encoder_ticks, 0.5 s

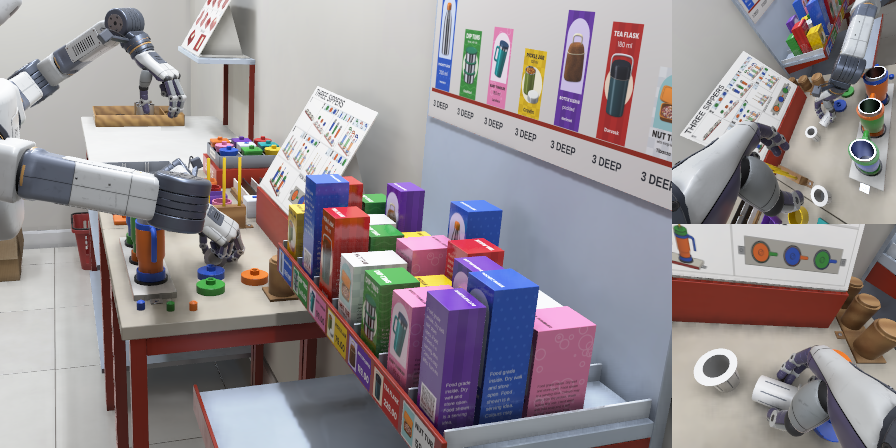R joints 80 17 -97 103 44 -75 126, 534 75 880, 1 45 -89, 92 -36 -17, 41, tips 15 18 125, 24 74 126, 6 74 126, -10 40 66, -21 39 59. L joints 100 79 -65 116 108 -83 1, 434 309 1163, 0 0 -100, -76 65 0, 58, tips 15 -10 125, 24 -83 125, 6 -83 126, -10 -40 66, -21 -39 60. Torso joints 669. Base. Camera 228 -1577 1471, 32 90 -29, 95 -32 5
2957,2238,949,3217,2543,1200,3484,41,15,18,125,24,74,126,6,74,126,-10,40,66,-21,39,59,3185,2952,1311,3364,3276,1100,2062,58,15,-10,125,24,-83,125,6,-83,126,-10,-40,66,-21,-39,60,669,0,0,2048

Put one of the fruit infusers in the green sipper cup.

2957,2238,949,3217,2543,1200,3484,19,15,27,123,24,65,124,6,67,124,-10,40,65,-21,39,59,3185,2952,1311,3364,3276,1100,2062,58,15,-10,125,24,-83,125,6,-83,125,-10,-40,65,-21,-39,59,669,0,0,2048
